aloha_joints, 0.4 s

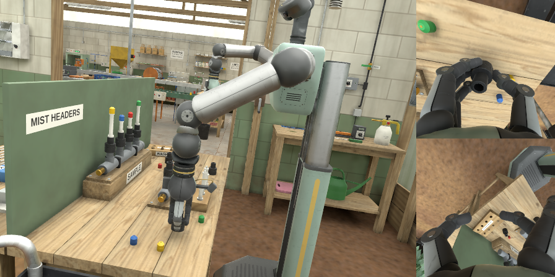R joints 133 69 -130 117 -84 13 -8, 436 -399 283, 0 0 -100, -78 62 0, 47, tips 0 -33 129, 23 103 129, 0 31 130, -23 103 129. L joints 88 84 -121 85 -57 3 9, 375 612 49, 0 -1 -100, -12 99 -1, 30, tips 0 19 142, 23 -15 144, 0 -29 147, -23 -13 143. Torso joints 815. Base. Camera 238 1387 483, 10 -97 -22, -98 -13 12
[1.532, 1.464, -2.104, 1.478, -0.993, 0.054, 0.152, 0.24, 0.000, 0.019, 0.142, 0.023, -0.015, 0.144, 0.000, -0.029, 0.147, -0.023, -0.013, 0.143, 2.320, 1.208, -2.274, 2.040, -1.463, 0.219, -0.145, 0.37, 0.000, -0.033, 0.129, 0.023, 0.103, 0.129, 0.000, 0.031, 0.130, -0.023, 0.103, 0.129, 0.815, 0.000, 0.000, 0.000]

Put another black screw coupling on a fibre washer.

[1.634, 1.511, -1.962, 1.702, -1.233, -0.028, 0.583, 0.12, 0.000, 0.002, 0.136, 0.023, -0.010, 0.142, 0.000, -0.007, 0.141, -0.023, -0.010, 0.143, 2.319, 1.207, -2.274, 2.038, -1.462, 0.220, -0.145, 0.37, 0.000, -0.033, 0.129, 0.023, 0.103, 0.129, 0.000, 0.031, 0.130, -0.023, 0.103, 0.129, 0.815, 0.000, 0.000, 0.000]
